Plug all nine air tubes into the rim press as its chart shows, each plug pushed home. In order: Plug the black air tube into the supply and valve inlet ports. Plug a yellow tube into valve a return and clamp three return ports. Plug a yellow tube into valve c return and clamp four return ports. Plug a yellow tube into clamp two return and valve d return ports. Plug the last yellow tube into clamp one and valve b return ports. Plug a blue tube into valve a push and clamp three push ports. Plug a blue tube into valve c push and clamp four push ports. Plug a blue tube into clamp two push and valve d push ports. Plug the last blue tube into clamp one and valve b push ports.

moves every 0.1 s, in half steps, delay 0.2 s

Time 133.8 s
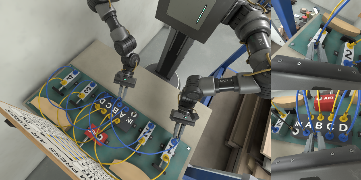C565 R493670315479561424403500526012e468593406 L563670265479553418403500526012e620588303

R497506499 L499506498498500501500e509518496
R500510500 L500512500e508520497
R500516500502500499500 L502518499501500502500e511522495
R501522502 L500520500503500501500e512524497
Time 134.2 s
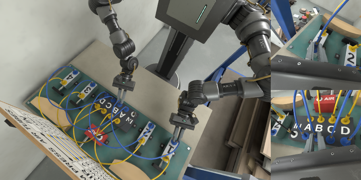C565 R491672311479561424403500526012e469594405 L562671261478553418403500526012e624592302

R501528502503500498500 L501524502504500499500e511522498
R501540502506500498500 L501532502e507524500
R501548502511500498500 L501540502508500497500
R501556502512498497500 L501546502
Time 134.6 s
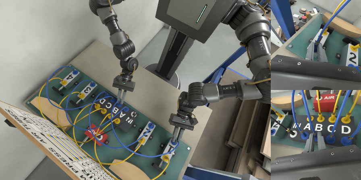C565 R491673311479560423404500526012e469596405 L562674261478552418403499526012e626596301

R501564502514498496500 L501548502511502495500
R501564502 L499548503
R501552502 L501544502
R500526500511498498500 L501522502509500496500
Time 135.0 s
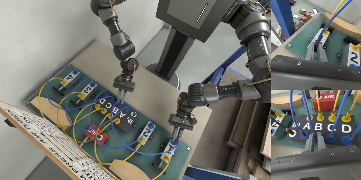C565 R491675311479559423404500527012e470598404 L562675261478551417403499525012e626598301

R500502500507496500500 L500498500505500497500
R500496500504498499500 L500494500
R500494500 L500492500
R500494500500500500500
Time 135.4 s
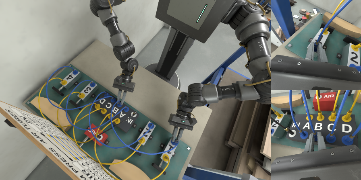C565 R491675311479560423404500526012e469597405 L562675261478552417403499525012e626598301

hold
R501494502 L501492502
R501494502498500501512 L501492502497500499512
hold
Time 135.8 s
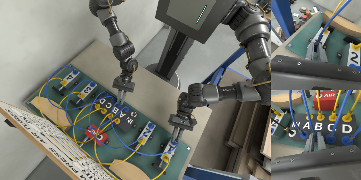C565 R491675311480562424403500526012e469597405 L562675261478553418403499526012e627597301

hold
hold
R501500504 L504502514
R502496511 L509498532
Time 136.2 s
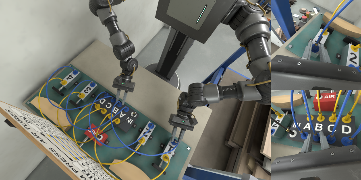C565 R491674311479561424403500526024e469596405 L562674261478553418403500526024e627597301

R505488523 L516490561503500501500e481500503
R509480532 L520480590507500500500e448476508
R512472540 L522472603511500498500e405428523
R512466545 L525466605514500496500e386388541
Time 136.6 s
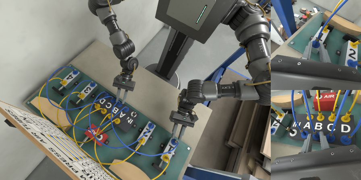C565 R492673312479561424403500526024e468595406 L564673267478553418403500526024e626598301

R515462552 L533458598517498494500e395366554
R522452560 L539448589521498491500e444380546
R534440566 L539440568525496491500e516402521
R542434573 L537438535530496490500e587420498
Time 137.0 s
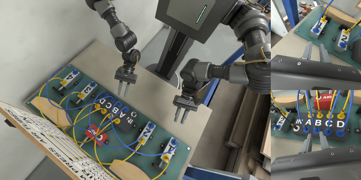C565 R494667321480561424403500526024e465590410 L568667286478560423404499527024e608580308

R544446567 L527448501532498491500e624442489
R536468555 L516468477532500491500
R525494539 L506492472527502494500
R513514520 L500512478521500496500
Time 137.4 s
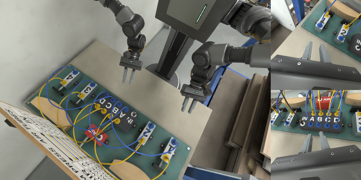C565 R501656334480561423403500526024e465580412 L575656295483574435403500525024e618564309

R504522509 L498518489513500498500
L498512497506500498500
L500504500
hold
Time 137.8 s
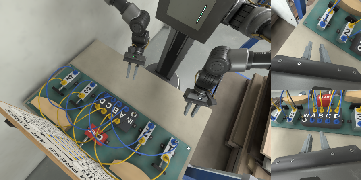C565 R505656339480561423403500526024e468578409 L576656290485583446403500526024e631565307

hold
hold
hold
hold
